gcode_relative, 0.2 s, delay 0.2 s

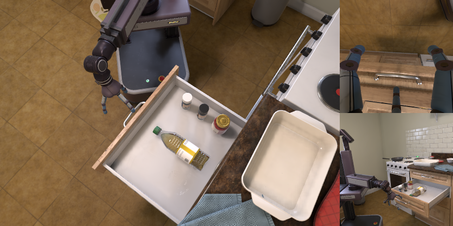R 524 -182 664, 35 21 -91, -28 95 11, 142, tips 0 -82 146, 71 41 146, -71 41 146. Camera 995 -26 1748, -34 6 -94, 16 99 0

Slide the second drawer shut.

G91 G1 X11.7 Y11.3 Z0.0
